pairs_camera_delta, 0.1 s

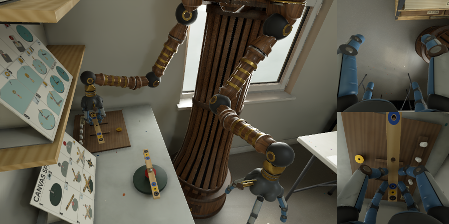R -463 48 1241, -7 83 55, -95 -23 22, 43, tips 0 -31 178, 32 1 178, 1 31 178, -31 -1 178. L 352 377 806, -7 84 55, -86 -33 40, 195, tips 0 110 179, 110 0 179, 0 -110 179, -110 0 179. Base. Camera 869, 7 -83 -55

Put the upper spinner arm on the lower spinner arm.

R: position x=+35 y=+20 z=-33 rotation rx=+0.7 ry=-6.8 rz=-5.1 grip=-15 thumb thumb_x=+0 thumb_y=+5 thumb_z=-2 index index_x=-7 index_y=-5 index_z=-3 middle middle_x=-3 middle_y=-6 middle_z=-2 ring ring_x=+5 ring_y=+3 ring_z=-2 | L: position x=+0 y=+0 z=+0 rotation rx=+0.0 ry=-0.1 rz=+0.1 | base forward=+0 left=+0 turn_left=+0.0
